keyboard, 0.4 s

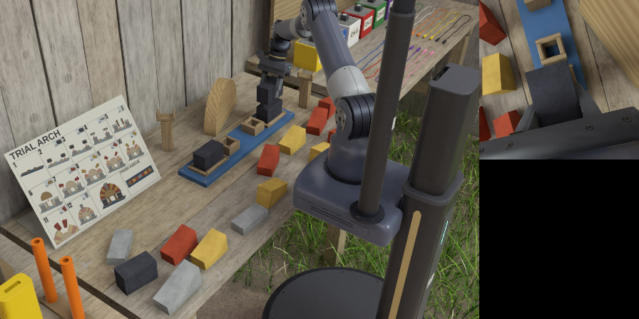R 115 1066 1873, -20 94 -28, -81 0 59, 50. Base. Camera 1197, 0 59 81, 100 -1 0

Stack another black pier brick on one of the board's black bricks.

> s1 x9
